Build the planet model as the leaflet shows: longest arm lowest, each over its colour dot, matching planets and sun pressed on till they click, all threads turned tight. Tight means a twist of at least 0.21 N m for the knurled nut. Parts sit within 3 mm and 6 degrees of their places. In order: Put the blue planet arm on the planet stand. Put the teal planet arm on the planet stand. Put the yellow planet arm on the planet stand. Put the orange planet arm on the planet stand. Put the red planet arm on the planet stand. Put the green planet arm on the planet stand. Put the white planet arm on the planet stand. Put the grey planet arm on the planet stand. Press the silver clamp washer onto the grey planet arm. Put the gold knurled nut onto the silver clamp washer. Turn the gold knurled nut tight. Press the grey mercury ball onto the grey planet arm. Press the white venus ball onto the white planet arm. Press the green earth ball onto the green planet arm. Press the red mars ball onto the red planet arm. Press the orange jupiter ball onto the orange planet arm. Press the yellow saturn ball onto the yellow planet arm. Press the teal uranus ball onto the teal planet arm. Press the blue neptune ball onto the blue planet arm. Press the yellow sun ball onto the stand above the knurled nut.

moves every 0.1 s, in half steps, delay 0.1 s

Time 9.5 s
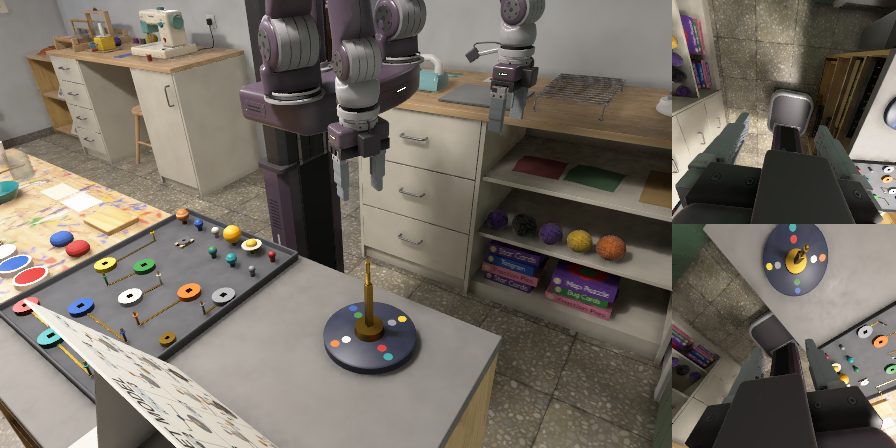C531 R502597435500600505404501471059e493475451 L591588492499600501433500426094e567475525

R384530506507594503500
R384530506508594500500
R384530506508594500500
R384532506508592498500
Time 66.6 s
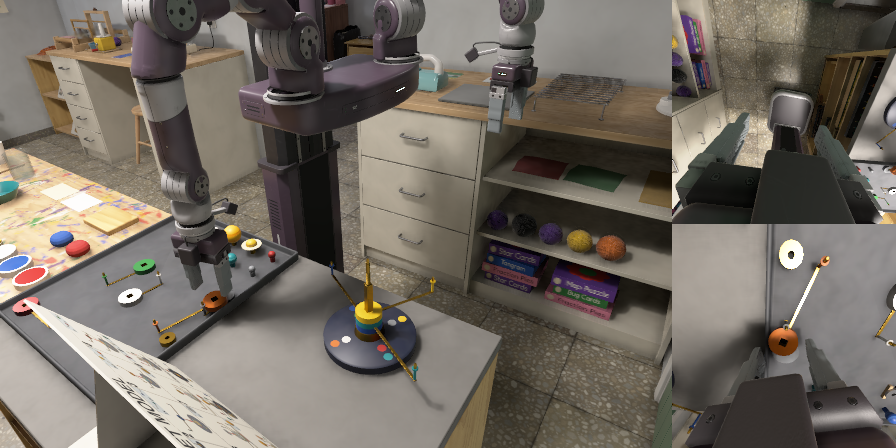C531 R432644428500600500407500536059e438519435 L591588492499600501433500426094e566476526

R500526500
R500516502
R500506502
hold
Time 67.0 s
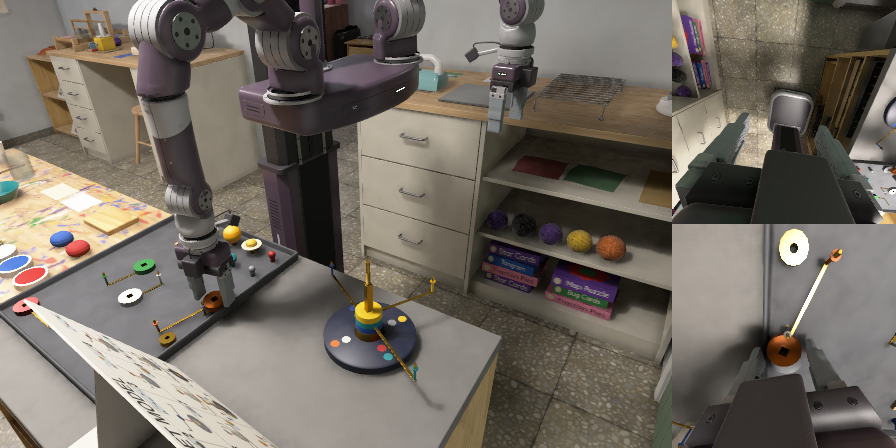C531 R433649428500600500407500536059e439523435 L591588492499600501433500426094e566476526

hold
hold
R500498502500500500460
R500498502500500500460
R500498502500500500460
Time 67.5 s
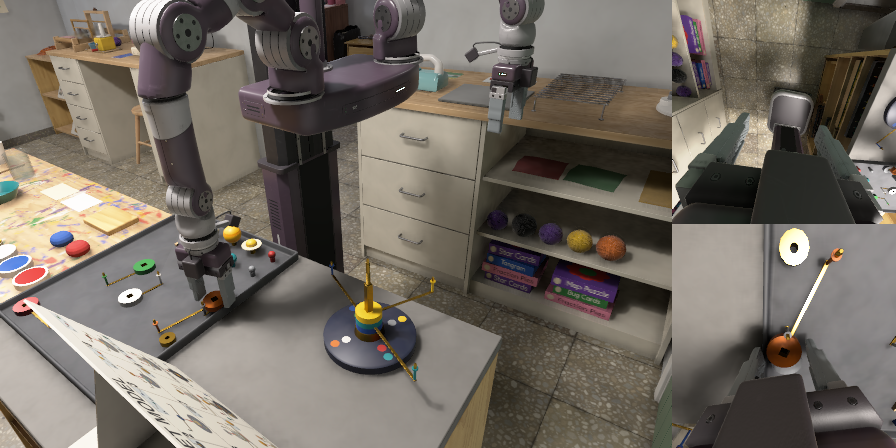C531 R433649428500600500407500536046e439523436 L591588492499600501433500426094e566476526

R500498502500500500490
R500498502500500500490
R500498502500500500490
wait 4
R497496507
R493494512
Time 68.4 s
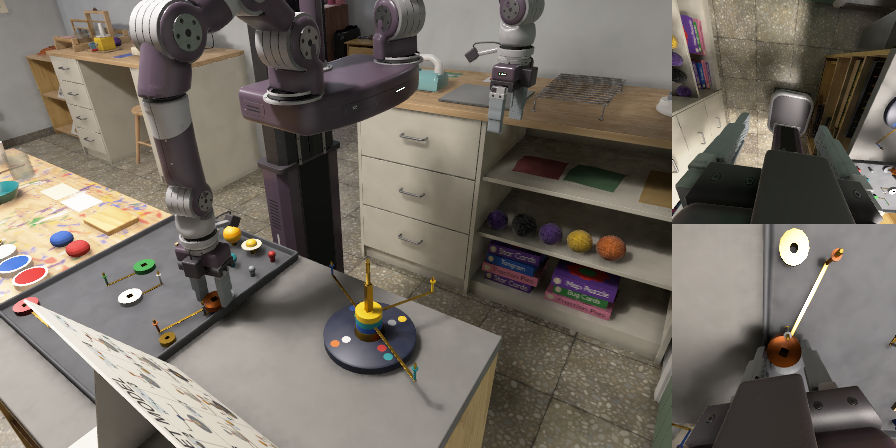C531 R432649429500600500407500536046e438523436 L591588492499600501433500426094e566476526

R484492518498500500500
R475492524496500501500
R464494529490500502500
R454496531487500505500
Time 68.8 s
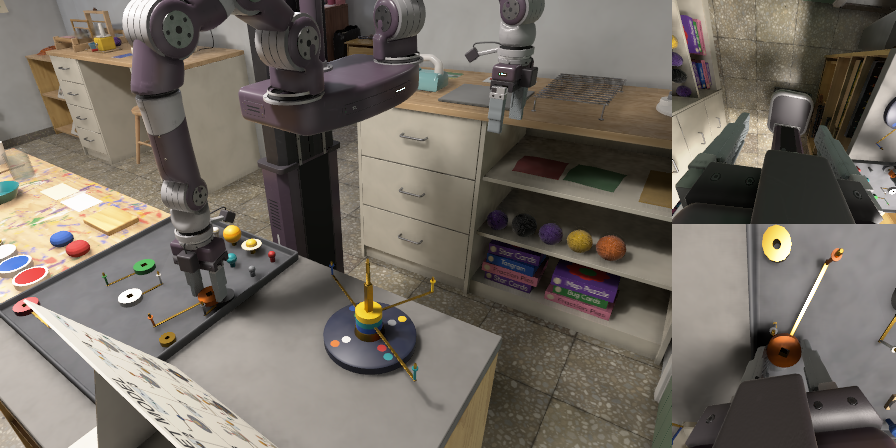C531 R427648433499600497407501536046e433522440 L591588492499600501433500426094e566476526

R450504532487500505500
R455510529489500505500
R468512520
R478510511497500503500
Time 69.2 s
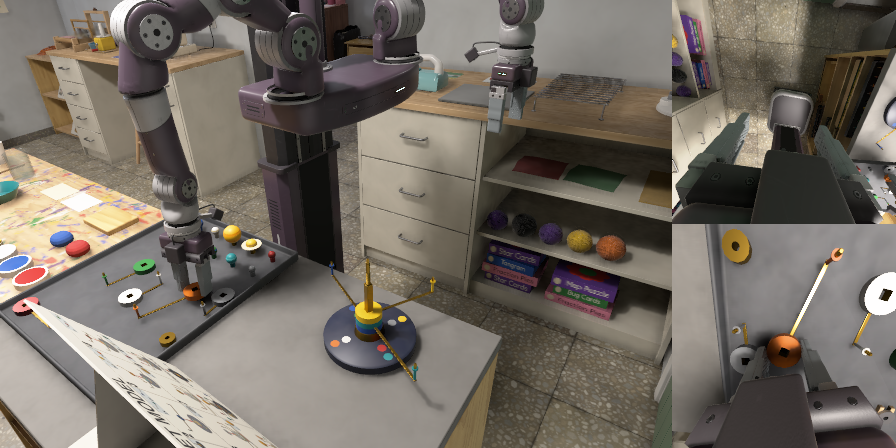C531 R418650438497599489407501536046e425524448 L591588492499600501433500426094e566476526

R489506507
R499504504
hold
hold
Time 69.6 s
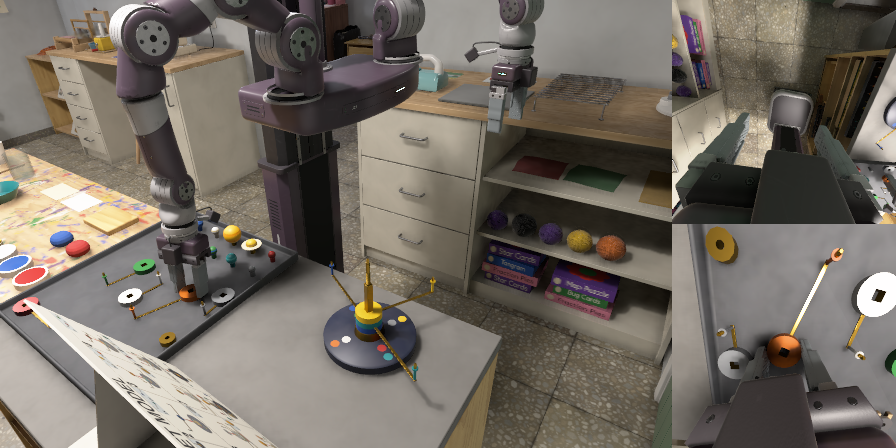C531 R417652439496599488407501536046e424526449 L591588492499600501433500426094e566476526

R500498500
hold
R500498502500500500512
hold
hold
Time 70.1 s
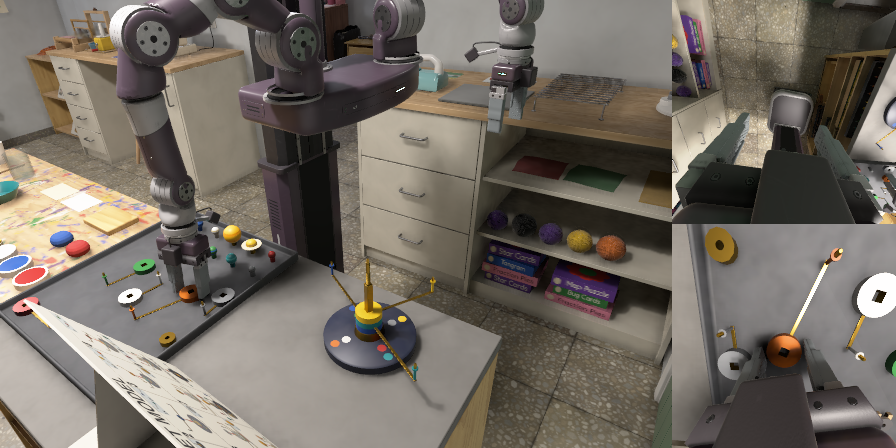C531 R417652439496599488407501536058e424526449 L591588492499600501433500426094e566476526

hold
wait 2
R500498500510498498500
R500500498521496493500
R501500496531494491500
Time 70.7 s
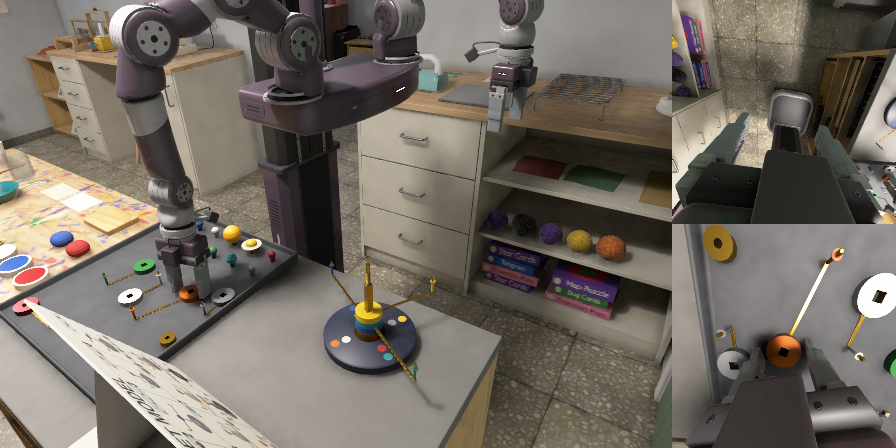C531 R417652439498600495406500535058e424526446 L591588492499600501433500426094e566476526

R500502498536492488500
R500500498536492488500
R502500500534492488500
R500498498529494491500
